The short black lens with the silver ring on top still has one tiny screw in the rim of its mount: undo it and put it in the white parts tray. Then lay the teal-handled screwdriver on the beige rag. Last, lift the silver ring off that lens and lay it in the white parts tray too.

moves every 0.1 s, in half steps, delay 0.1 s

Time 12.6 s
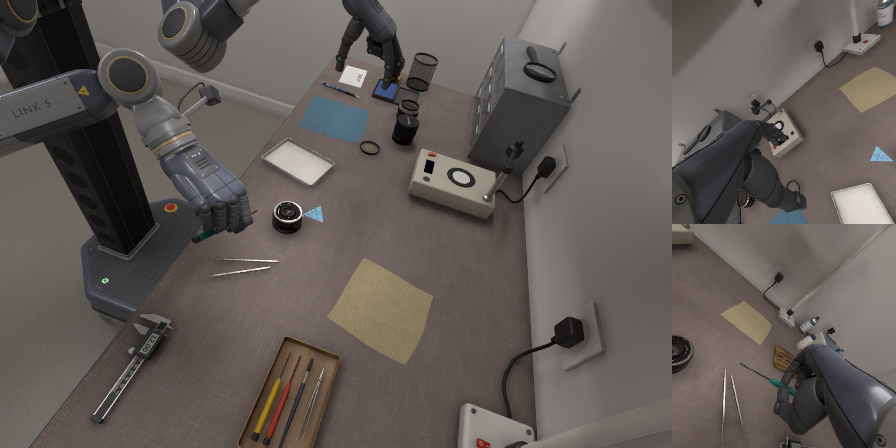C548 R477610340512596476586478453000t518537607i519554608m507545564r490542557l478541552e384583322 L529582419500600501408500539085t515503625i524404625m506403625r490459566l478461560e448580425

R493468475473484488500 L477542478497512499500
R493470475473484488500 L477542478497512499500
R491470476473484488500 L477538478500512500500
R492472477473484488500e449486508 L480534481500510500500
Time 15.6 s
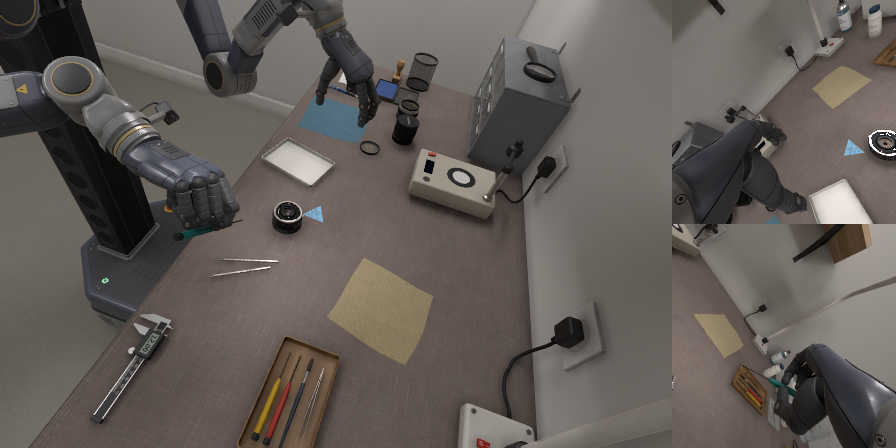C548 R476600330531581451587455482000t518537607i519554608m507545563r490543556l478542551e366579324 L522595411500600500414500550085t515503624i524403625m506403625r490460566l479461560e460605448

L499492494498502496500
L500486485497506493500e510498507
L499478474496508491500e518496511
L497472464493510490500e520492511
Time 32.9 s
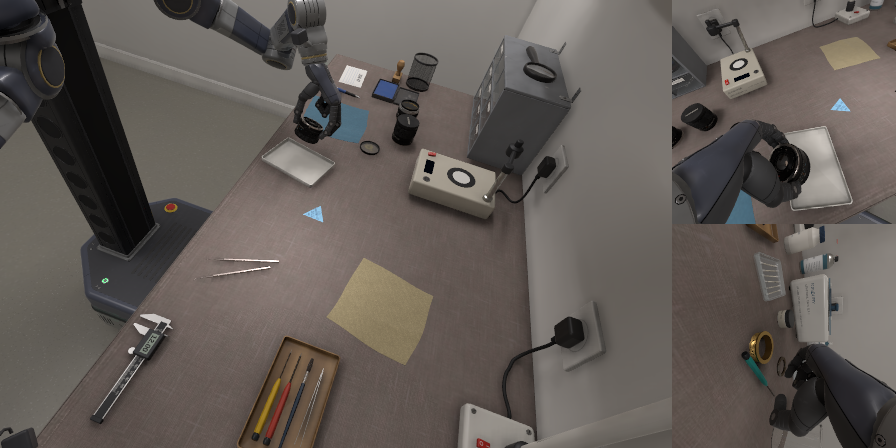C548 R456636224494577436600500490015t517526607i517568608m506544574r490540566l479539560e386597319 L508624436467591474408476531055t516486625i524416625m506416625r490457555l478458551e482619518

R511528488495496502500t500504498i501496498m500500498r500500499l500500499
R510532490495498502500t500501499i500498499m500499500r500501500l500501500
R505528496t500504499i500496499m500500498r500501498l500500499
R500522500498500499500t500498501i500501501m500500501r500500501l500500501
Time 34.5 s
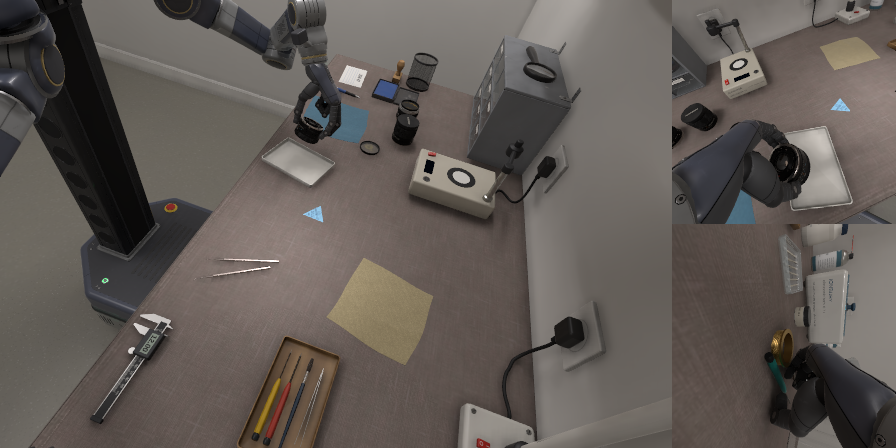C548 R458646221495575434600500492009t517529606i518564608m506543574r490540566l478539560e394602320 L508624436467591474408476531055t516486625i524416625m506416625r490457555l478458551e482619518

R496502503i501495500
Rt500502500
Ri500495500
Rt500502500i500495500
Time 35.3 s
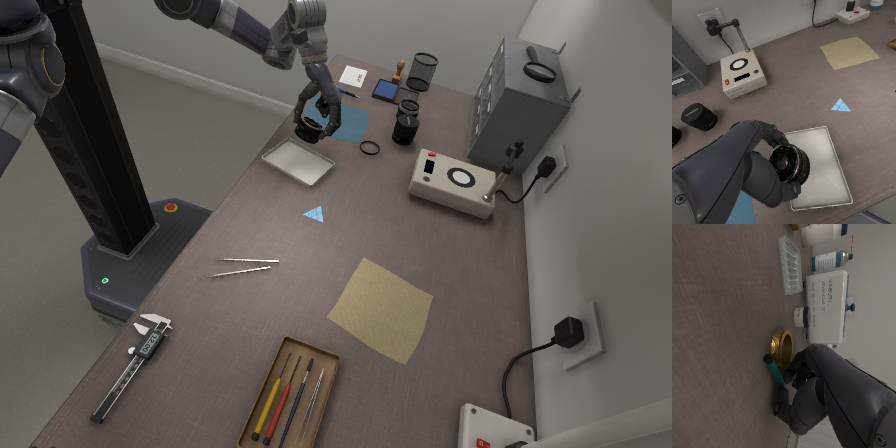C548 R458646221495575434600500492000t517536607i519556608m506543574r490540566l478539560e393602320 L508624436467591474408476531055t514486625i524416625m506415625r490457555l478458551e482619518

Rt501502498i501497498m500500499r500500499l500500499
Rt501506496i501494496m500500497r500500497l501500497
Rt501509495i501492495
Rt501508496m500500497r500500497l501501497
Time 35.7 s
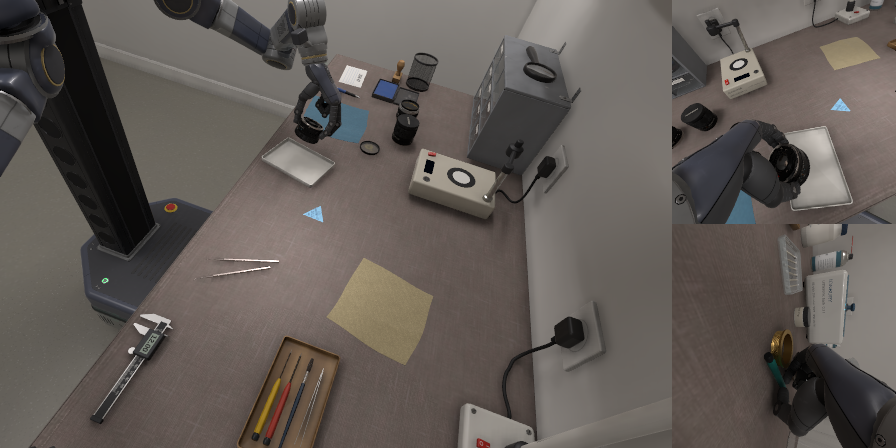C548 R458646221495575434600500492000t517536606i519556607m506543572r490540564l479539558e393602320 L508624436467591474408476531055t514486625i524416625m506415625r490457555l478458551e482619518

Rt501509496i502491496m500500497r500500497l501500497
Rm500500497r500500497l500500498
Rm500500497r500500497l500500498 Lt505459487
hold
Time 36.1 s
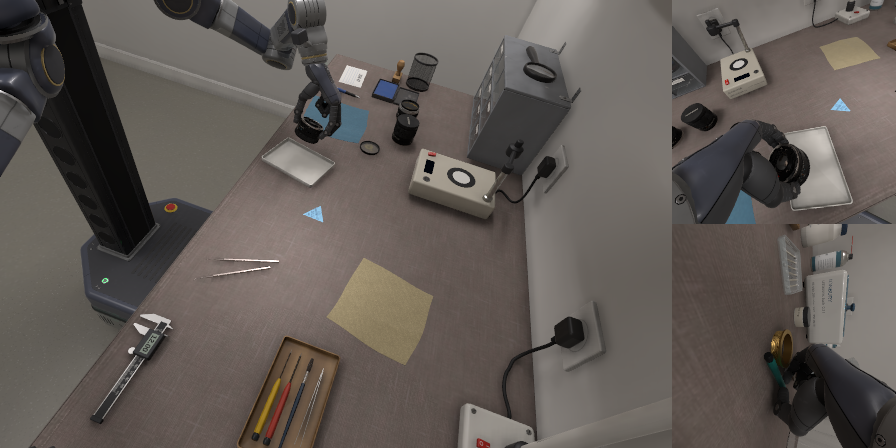C548 R458646221495574434600500492000t517536606i520556608m506544569r490540561l479539555e393602320 L508624436467591474408476531055t514486625i524416625m506415625r490457555l478458551e482619518

Ri501491495m500500497r500501497l500501498
hold
Rm500500497l500501498
R496498503m500501498r500501498
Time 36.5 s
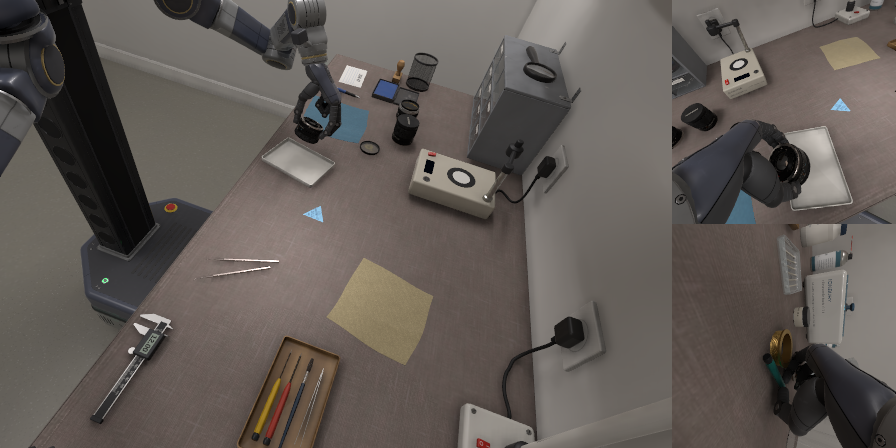C548 R458646221495574433600500492000t517536606i520556608m506544565r490541558l479541553e393602320 L508624436467591474408476531055t515486625i524416625m506415625r490457555l478458551e482619518

R496492503e496490498
R496484503
R496480503t502507496m500501499r499502499l500501499
R497476505t502505498i500495498
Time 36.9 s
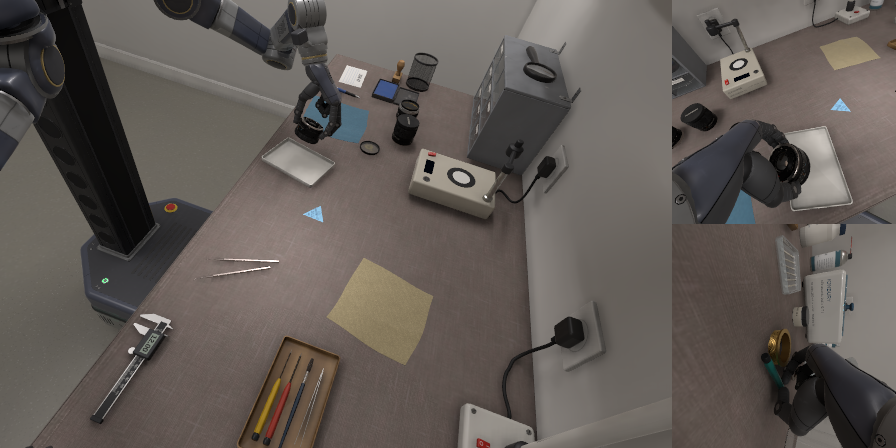C548 R458644221494575434600500492000t517536606i520555608m506545564r490542556l478541551e392600319 L508624436467591474408476531055t515486625i524416625m506415625r490457555l478458551e482619518

R498474508t501504498i499496498
R496472512r500500501
R494474515l500500501
R494482511t501505498i501496498m500500501
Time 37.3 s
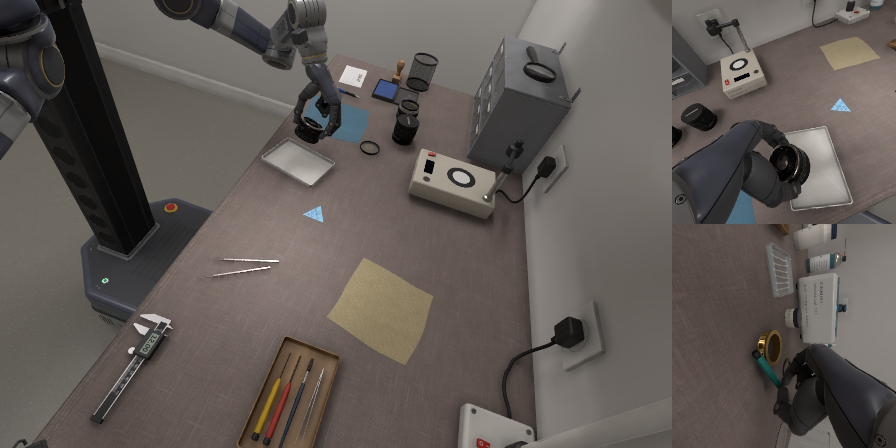C548 R457639222494575434600500492000t518537606i519553607m506545563r490543556l478542551e388598319 L508624436467591474408476531055t515486625i524416625m506415625r490457555l478458551e482619518

Rt500503499i500497499
Rt500503499i501497499l501500500
Rt500504498i501495498m500500499r500500499
Rt501506497i501495497
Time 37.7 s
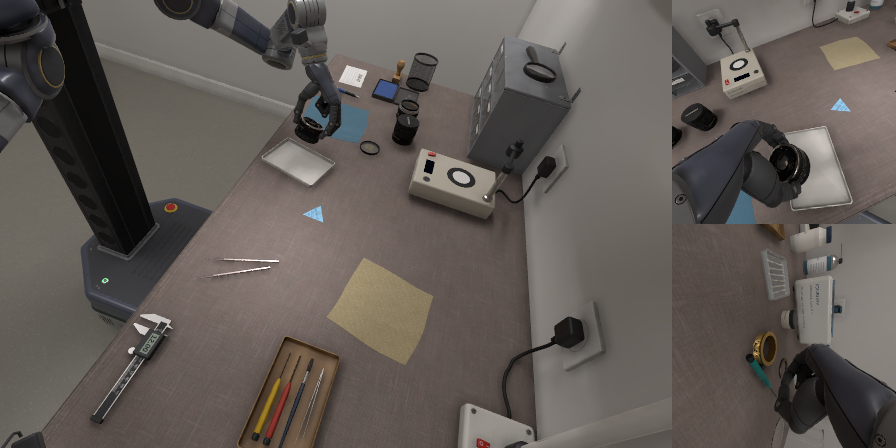C548 R457638223494575434600500492000t518540605i520551607m506545563r490543557l478542551e387598319 L508624436467591474408476531055t515486625i524416625m506415625r490457555l478458551e482619518

Rt501507497i501494497
Rt501508496i501493496
Rt500504499i500497499m500501498r500501498l500501498
Rt500501500i499500500m500500499r500500499l500500499
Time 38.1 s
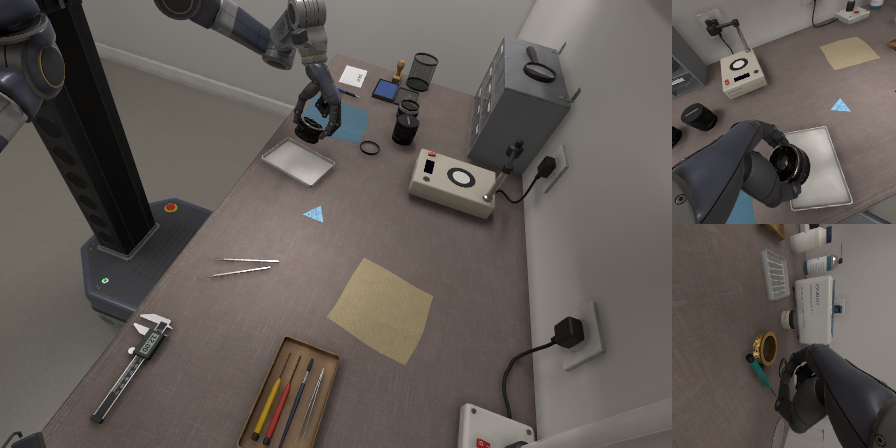C548 R457638223494575434600500492000t518540605i521550606m506546562r490543556l478542551e387598319 L508624436467591474408476531055t515486625i524416625m506415625r490457555l478458551e482619518

Rm500499503r500499502l501499501
Rt500500499r500498502l501498502
Rt500497500i500504500m500499505r500499504l501498502
Rt500491501i499511501m500500506r500499503l500499504
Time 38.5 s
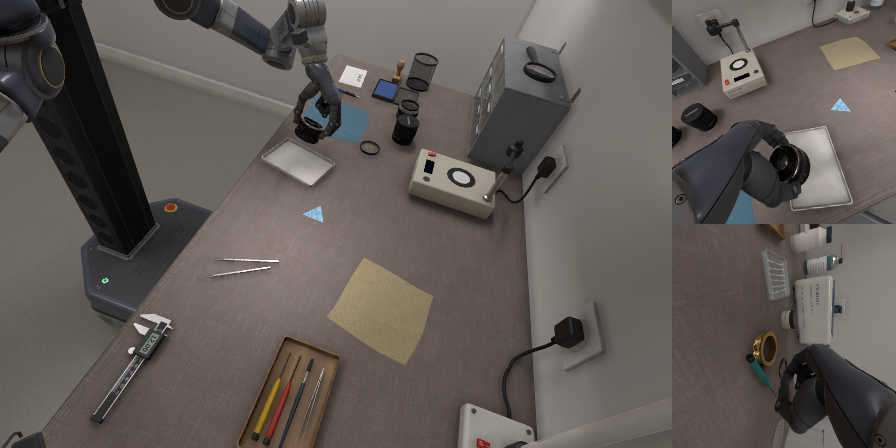C548 R457638223494575434600500492000t517539606i520552607m506544565r490542558l479540552e387598319 L508624436467591474408476531055t515486625i524416625m506415625r490457555l478458551e482619518

Rt500489501i498514501m500500506r500499507l500499507
Rt500490501i498511500m500500506r500500505
Rt500495500i499505500m500499505
Rr500500502
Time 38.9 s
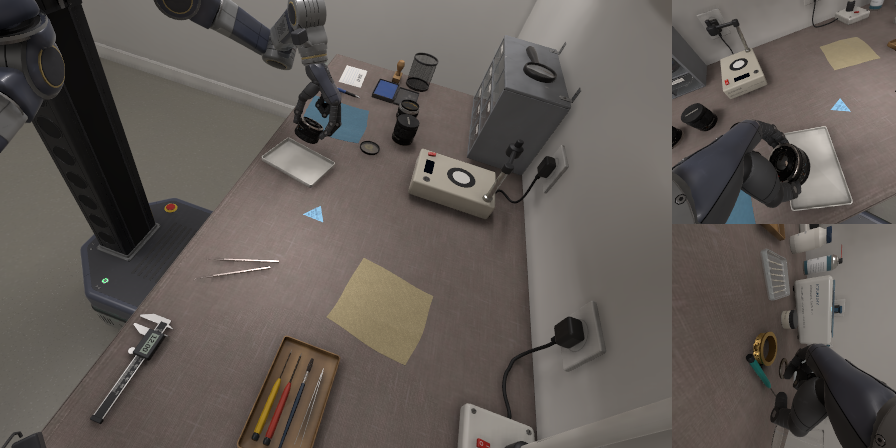C548 R457638223494575434600500492013t517527607i518567608m506544573r490541564l478539559e387598319 L508624436467591474408476531055t515486625i524416625m506415625r490457555l478458551e482619518

Rl500500501
R499500502
R503514495498498499500r500499501
R507528490
R506530494500498500500
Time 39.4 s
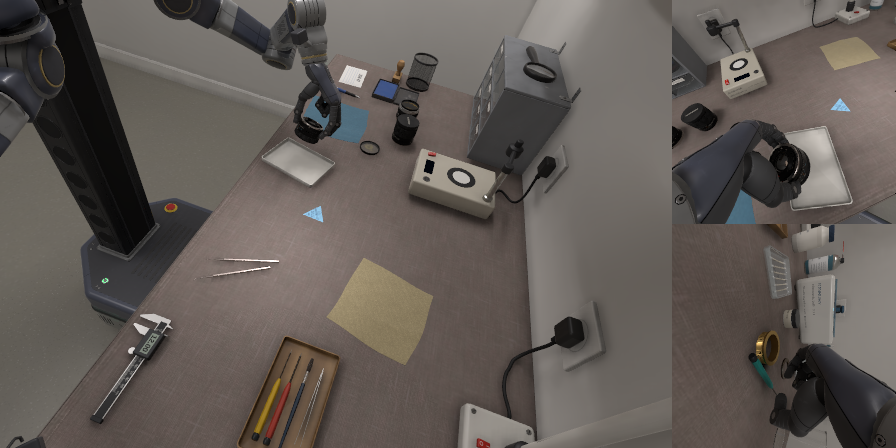C548 R458641222495574433600500493013t518527606i518567608m506543575r490540566l478539560e391600319 L508624436467591474408476531055t515486625i524416625m506415625r490457555l478458551e482619518

R501524498
R499518502
R498512504
R498504504
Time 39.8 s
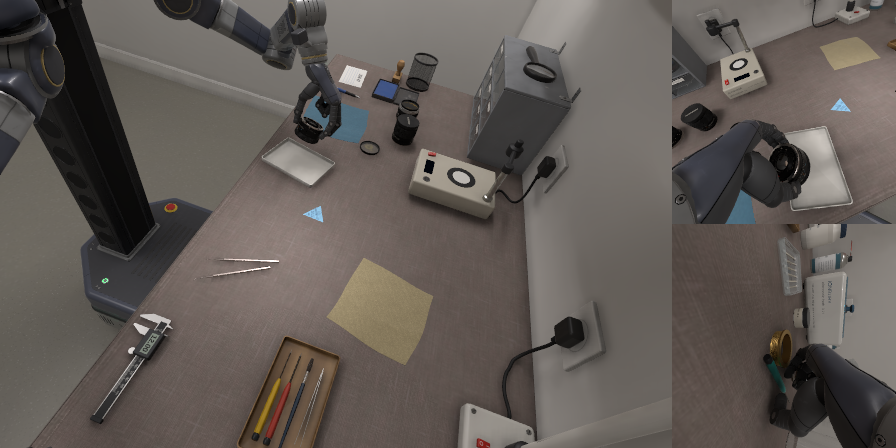C548 R458646221496574433600500493013t517527606i518567608m506543575r490540566l478539560e393602320 L508624436467591474408476531055t515486625i524416625m506415625r490457555l478458551e482619518

R499502502
Rt500505500i500495500
hold
Ri500495500
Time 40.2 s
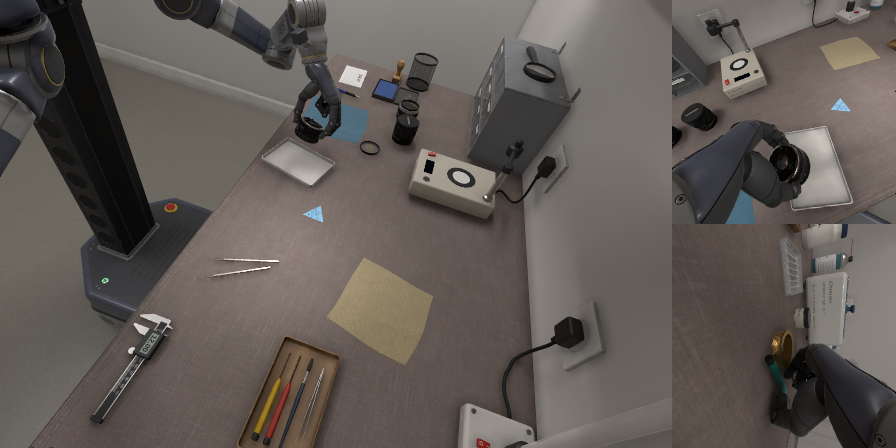C548 R458646221496574433600500493008t517530606i518564608m506543575r490540566l478539560e394602320 L508624436467591474408476531055t515486625i524416625m506415625r490457555l478458551e482619518

Ri501495500
Rt500501500i500495500
Rt500502500i500495500
Rt500503500i500495500
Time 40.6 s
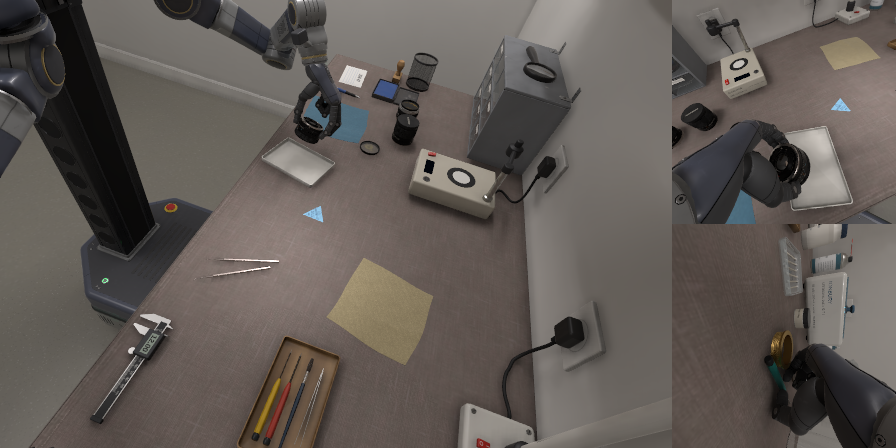C548 R459646221496574433600500493003t517533606i518560608m506543575r490540566l478539560e394602320 L508624436467591474408476531055t515486625i524416625m506415625r490457555l478458551e482619518

Ri501495500
Rt501503500i501495500
Rt500503500i500495500
Rt500499500i500499500
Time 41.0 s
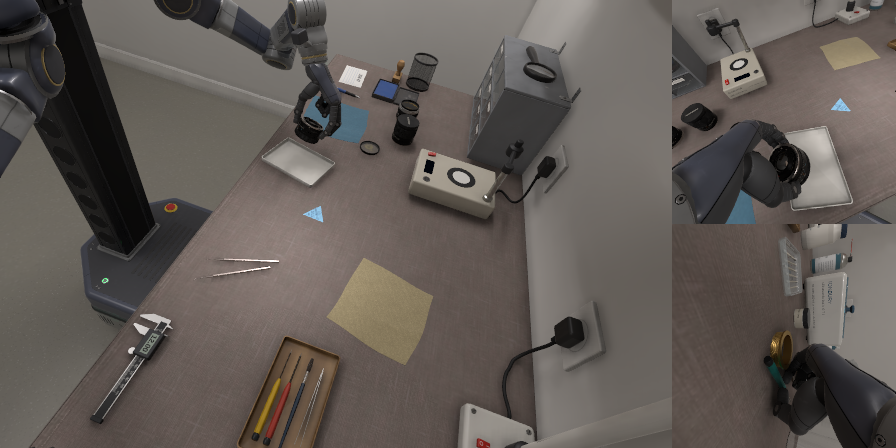C548 R459646221496574433600500493000t517535607i519556608m506543575r490540566l478539560e394602320 L508624436467591474408476531055t515486625i524416625m506415625r490457555l478458551e482619518

Rt500501498i500498498m500500499r500500499l501500499
Rt501503497i501496497m500500497r500500497l501500497
hold
Rt501504499i501495499m500500497r500500497l501500497
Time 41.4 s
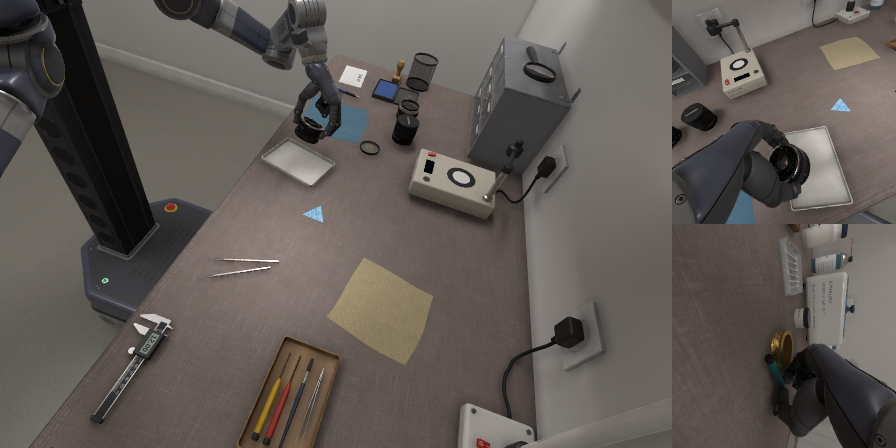C548 R458646221496574433600500493000t517535606i519556607m507543572r490540564l479539557e394602320 L508624436467591474408476531055t515486625i524416625m506415625r490457555l478458551e482619518

Rm500500497r500500497
Rm500500497r500500497l500500498
Ri501495498m500500497r500500497l500500498
hold
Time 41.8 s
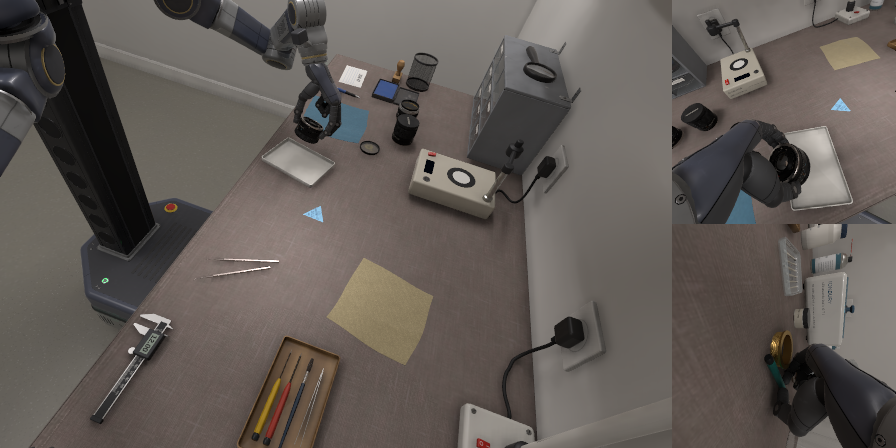C548 R459646221496574433600500493000t518535606i519555608m507543568r491540560l479539554e394602320 L508624436467591474408476531055t515486625i524416625m506415625r490457555l478458551e482619518

Rt500505498m500500497r500501497l500501498
hold
R492504502m500500497l500501498
R484504505r499501499
R470504509
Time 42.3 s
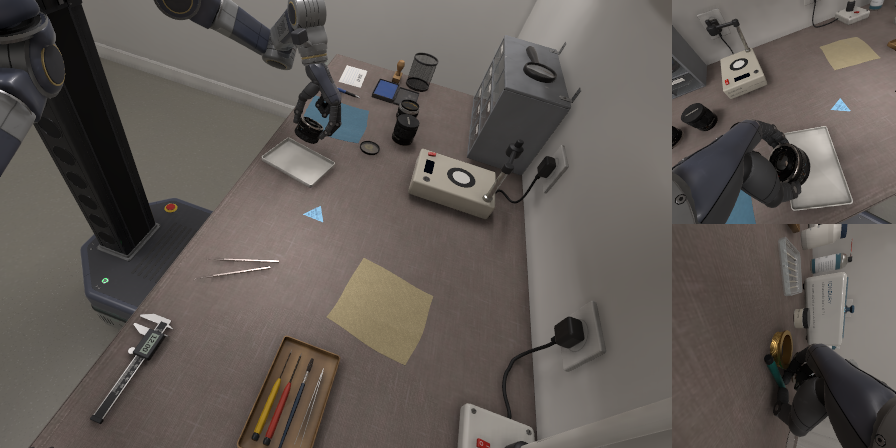C548 R458646221496574433600500493000t517535606i519555608m507543565r491541557l479541552e392602320 L508624436467591474408476531055t515486625i524416625m506415625r490457555l478458551e482619518

R458504516504500500500m500501499r500501499l500501499
R451504524507502499500
R449504527509502500500
R453504529512502499500m500501499r499502499e451502508
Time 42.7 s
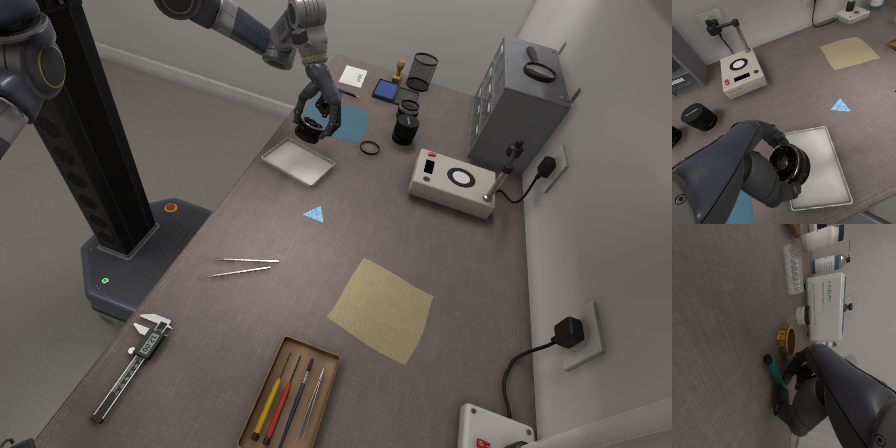C548 R450646225496576435600499493000t517535606i519555608m507544563r490542556l478542551e381604321 L508624436467591474408476531055t515486625i524416625m506415625r490457555l478458551e482619518

R468504530513502500500e463496505
R484504534513502500500e473496504
R492504536514502499500
R495504538516502500500
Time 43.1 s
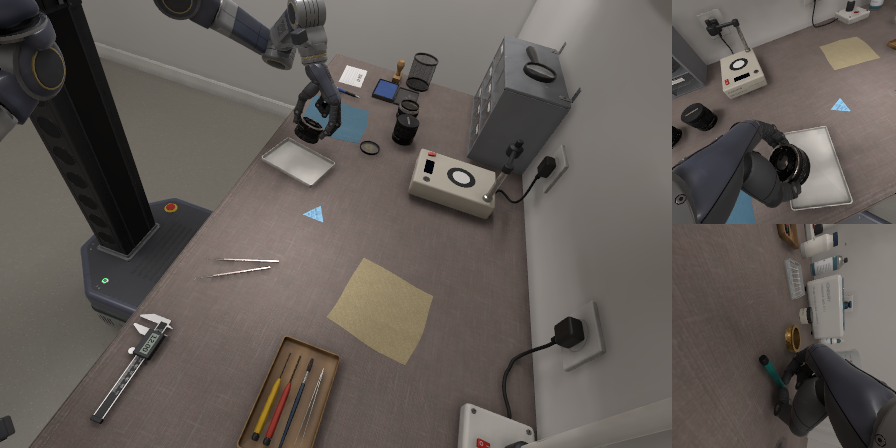C548 R444646231495582442600500491000t517535606i519555608m507545563r490543556l478542551e373604322 L508624436467591474408476531055t515486625i524416625m506415625r490457555l478458551e482619518

R501504537519502499500
R508504536519502499500
R511504535519504499500
R512504536519504499500
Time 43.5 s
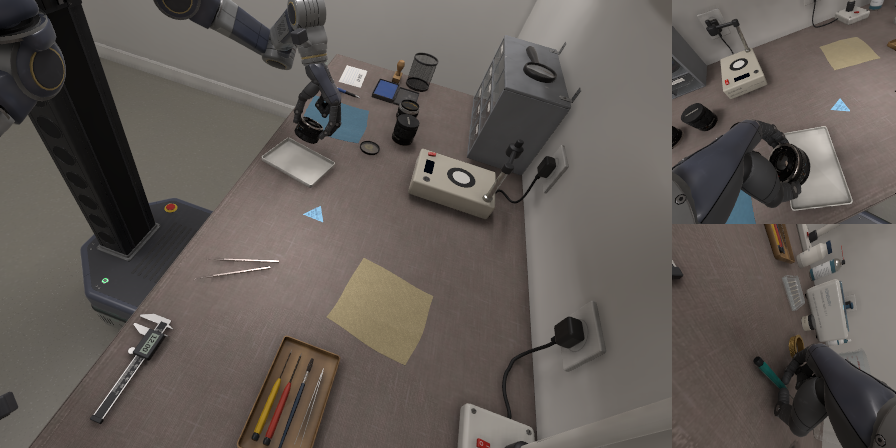C548 R445646239495588453599500489000t516535606i519555608m507545563r490543556l478542551e372603322 L508624436467591474408476531055t515486625i524416625m506415625r490457555l478458551e482619518

R512504536519502499500
R512504536520502497500t503504498
R512506536520504497500
R512506536520504497500
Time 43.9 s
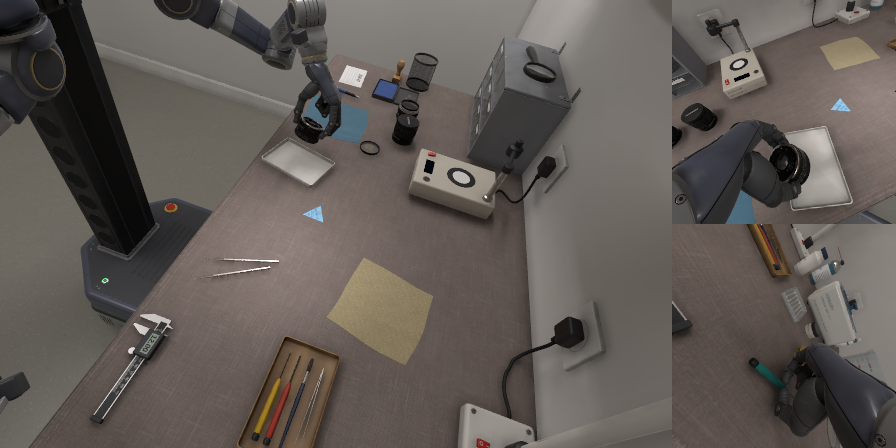C548 R448646246496594466599499487000t516535606i519555608m507545563r490543556l478542551e373603322 L508624436467591474408476531055t515486625i524416625m506415625r490457555l478458551e482619518

R514504533520506497500
R515504526519508499500e509488496
R516504525519508499500e511490497
R514502525520508497500
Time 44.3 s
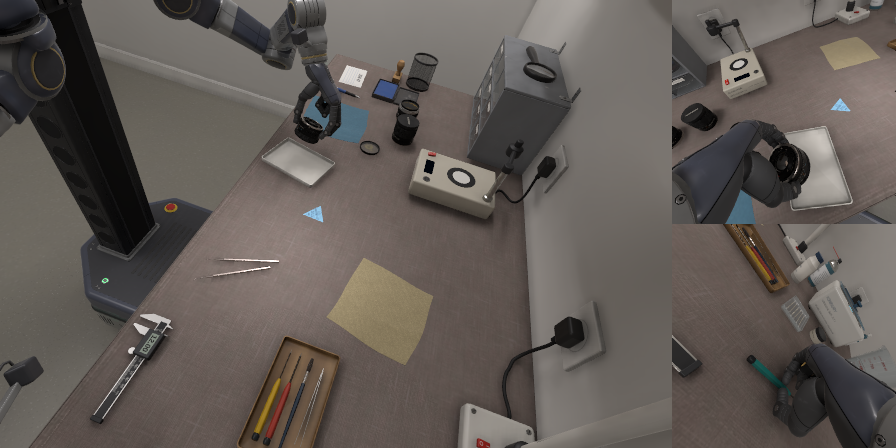C548 R451647252496598480598500482000t518535606i519554607m507545563r490543556l478542551e375601321 L508624436467591474408476531055t515486625i524416625m506415625r490457555l478458551e482619518

R515502526518510496500
R516502525518510496500
R515502526518508496500
R513504523516508495500
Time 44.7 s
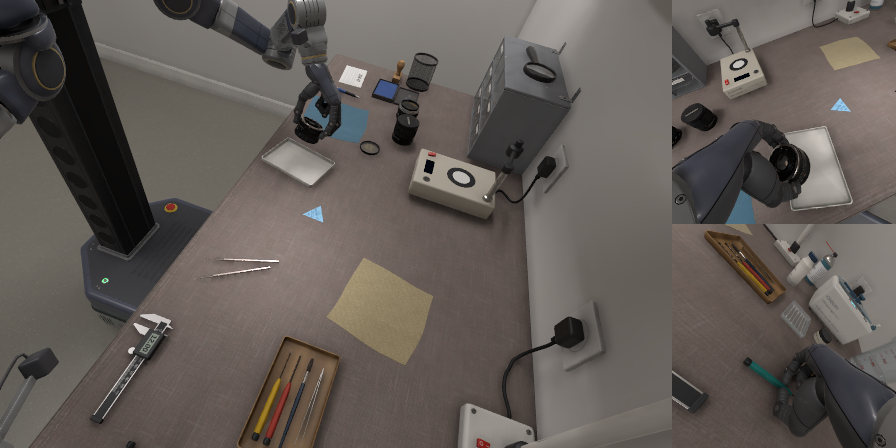C548 R454647257499600493597500475000t518535606i519554607m507545563r490543556l478542551e377601321 L508624436467591474408476531055t515486625i524416625m506415625r490457555l478458551e482619518

R508502515511504497500i500498499m500500501r500500501
hold
R502502505m500499502r500499502l501499502
hold
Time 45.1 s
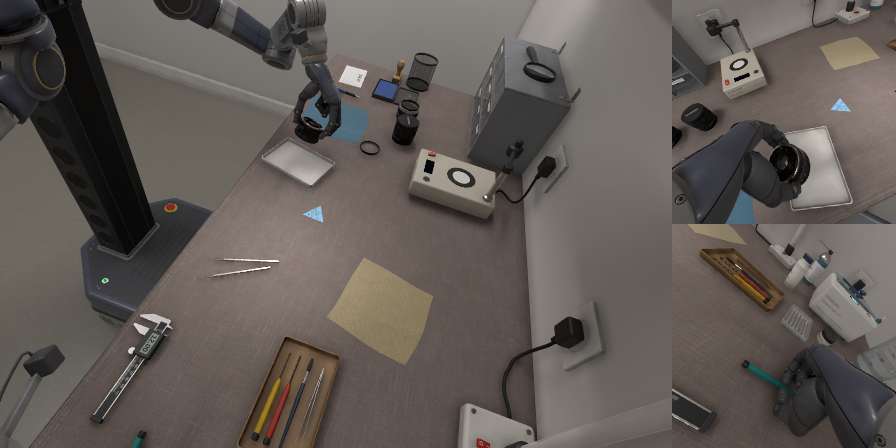C548 R456647260500600500596500472000t518535606i519554607m507545564r490542557l478541552e377602321 L508624436467591474408476531055t515486625i524416625m506415625r490457555l478458551e482619518

hold
R500502504500504500500
R507502508500516500500
R514502512500528500500
R516502513500532500500e488494501
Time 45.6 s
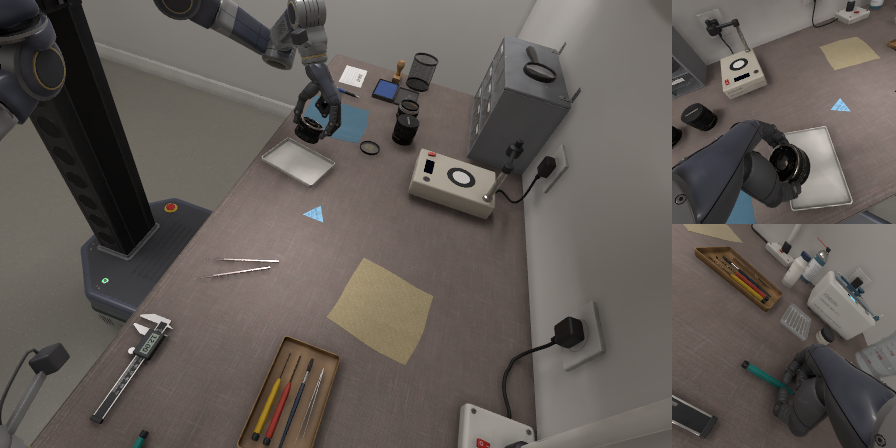C548 R457647260500600500593499464000t518535606i519554607m507544565r490542558l479541553e376602321 L508624436467591474408476531055t515486625i524416625m506415625r490457555l478458551e482619518

R516502513502534501500
R516502513500534500500
R518502514500534500500
R517502516500536500500
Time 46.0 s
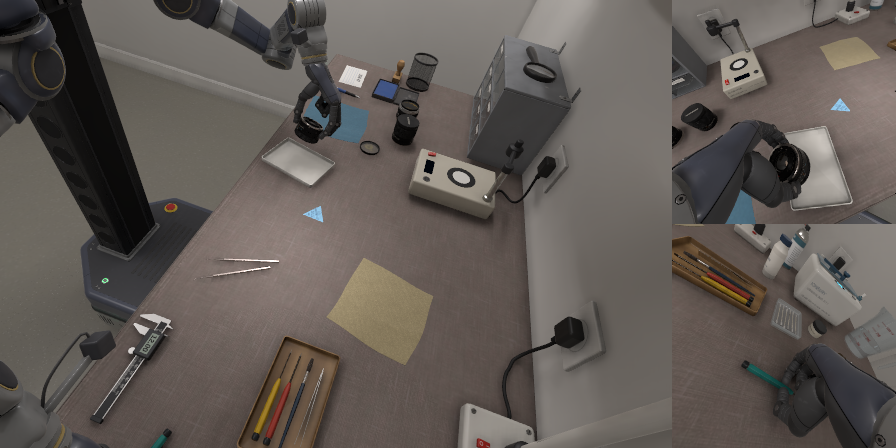C548 R460647262500600500582499442000t518535606i519554607m507544565r490542558l479541553e374600321 L508624436467591474408476531055t515486625i524416625m506415625r490457555l478458551e482619518

R517502516500536500500
R513502518500532500500e510486494
R511502522500530500500
R508502523500530500500
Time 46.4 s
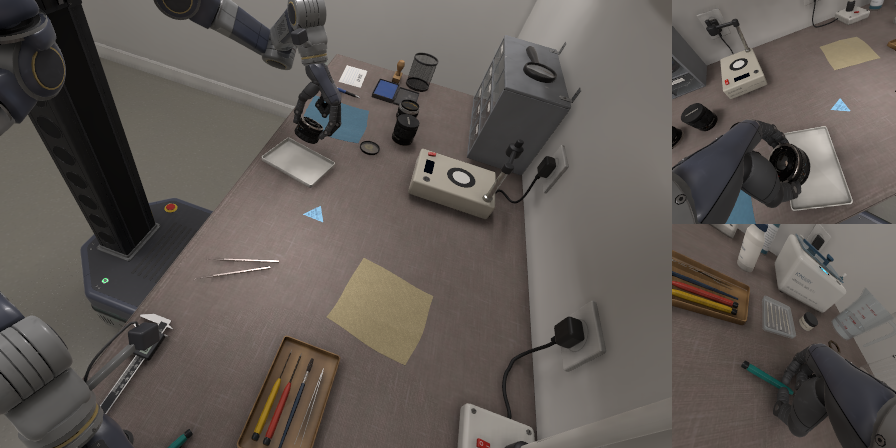C548 R463647265501600500565499424000t518536606i519554607m507544565r490542558l479541553e375598320 L508624436467591474408476531055t515486625i524416625m506415625r490457555l478458551e482619518

R508502523500530500500
R508502523499530502500 Lt503459487m501522494
R510502524499530502500
R509502525502530501500
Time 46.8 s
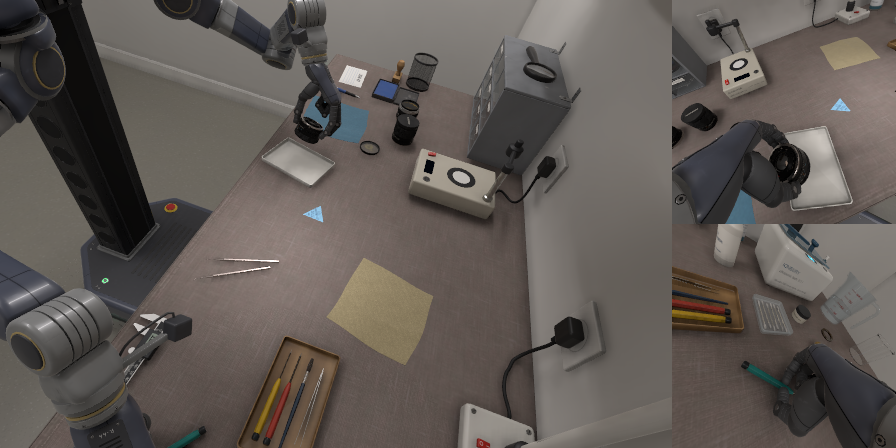C548 R465647269500600499546499411000t518536606i519555607m507544565r490542558l479541553e378597319 L508624436467591474408476531055t515486625i524416625m506415625r490457555l478458551e482619518

R507502524502530501500e525494495
R508502523500530500500e528490495
R508502523500530500500
R510502528500532500500
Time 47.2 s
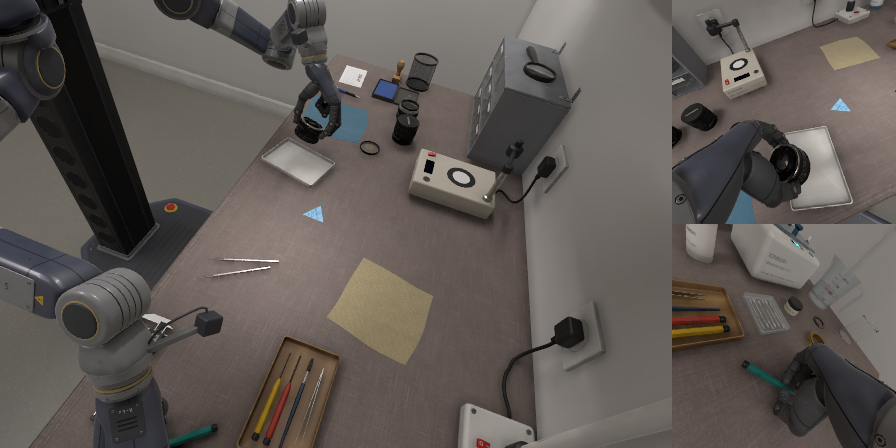C548 R467647273500600500525500403000t518536606i519555607m507544565r490542558l479541553e383596319 L508624436467591474408476531055t515486625i524416626m507415625r490457555l478458551e482619518

R512502533500534500500
R511502535500534500500
R511502535502534501500
R511502535502534501500
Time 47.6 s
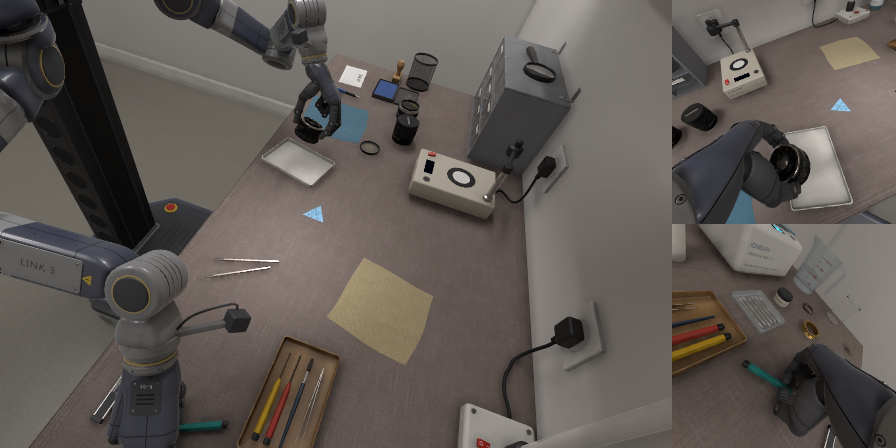C548 R470647280501600500500500400000t518536606i519555607m507544565r490542558l479541553e391597319 L508624436467591474408476531055t515486625i524416626m507415625r490457555l478458551e482619518

R511502535499536502500
R511502535499536502500e550496504
R511502535500534500500
R512502536500534500500
